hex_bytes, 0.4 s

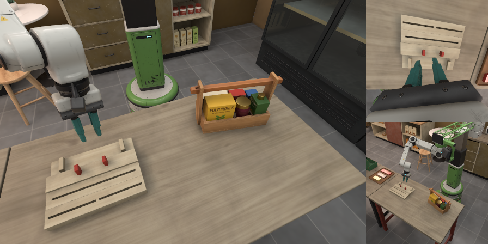R -255 405 319, -2 97 -23, -77 -16 -62, 29. Base. Camera 571, -1 75 66, 100 1 0

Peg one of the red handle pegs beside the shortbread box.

764A629FD97863CAA6B04800800800
